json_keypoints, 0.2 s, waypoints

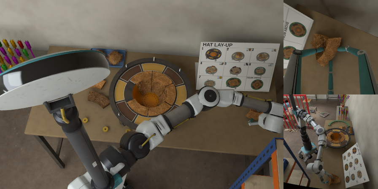R -180 -898 26, 34 -38 -86, -57 64 -52, 55, tips 0 -35 199, 30 16 198, -29 16 198. Base. Camera -358 68 1748, 37 -30 -88, -67 -75 -2
{"arm": {"points": [-221.3, -852.0, 128.9, -158.7, -922.3, 45.5, -201.4, -873.9, 6.6], "thumb": [0.0, -35.5, 198.9], "index": [29.8, 16.0, 198.4], "middle": [-28.7, 16.1, 198.5]}, "base": [0.0, 0.0, 0.000]}

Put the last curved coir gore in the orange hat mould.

{"arm": {"points": [-212.2, -845.5, 165.5, -152.4, -907.9, 77.1, -189.9, -873.4, 47.1], "thumb": [0.0, -30.9, 198.7], "index": [25.0, 14.3, 198.5], "middle": [-25.1, 14.5, 198.6]}, "base": [-0.1, 0.2, 0.001]}
